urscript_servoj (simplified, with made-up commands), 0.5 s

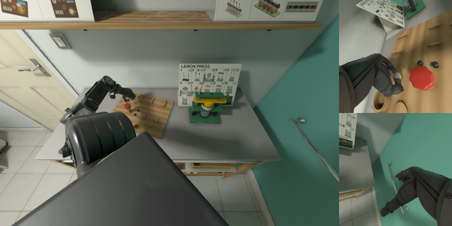R joints 132 57 -118 114 -97 67 -122, 519 -228 406, 0 0 -100, 100 0 0, 81, tips 13 -10 103, 18 89 104, 3 90 105, -11 90 102, -24 88 86. L joints 153 125 -139 59 95 -67 -73, 278 672 72, 0 1 -100, -97 24 0, 9, tips 14 -23 91, 15 -53 92, 5 -37 54, -9 -35 48, -18 -35 44. Torso joints 818. Base. Head 48 52. Camera 102 57 661, 41 46 -79, 74 -67 0
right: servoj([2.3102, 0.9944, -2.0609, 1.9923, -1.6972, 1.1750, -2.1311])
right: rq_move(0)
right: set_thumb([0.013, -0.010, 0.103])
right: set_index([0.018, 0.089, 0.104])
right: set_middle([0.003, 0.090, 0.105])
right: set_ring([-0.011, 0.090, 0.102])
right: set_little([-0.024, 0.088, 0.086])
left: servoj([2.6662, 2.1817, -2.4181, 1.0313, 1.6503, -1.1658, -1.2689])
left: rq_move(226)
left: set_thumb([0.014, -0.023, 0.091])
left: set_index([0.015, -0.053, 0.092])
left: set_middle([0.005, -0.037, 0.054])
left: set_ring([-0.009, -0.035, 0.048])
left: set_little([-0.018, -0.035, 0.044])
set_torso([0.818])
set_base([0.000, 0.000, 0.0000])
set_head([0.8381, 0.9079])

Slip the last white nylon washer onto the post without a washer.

left: servoj([2.6014, 1.9954, -2.4454, 1.3028, 1.6718, -1.1216, -0.8685])
left: rq_move(255)
left: set_thumb([0.014, -0.027, 0.089])
left: set_index([0.016, -0.047, 0.089])
left: set_little([-0.018, -0.034, 0.045])
set_base([0.000, 0.000, -0.0003])
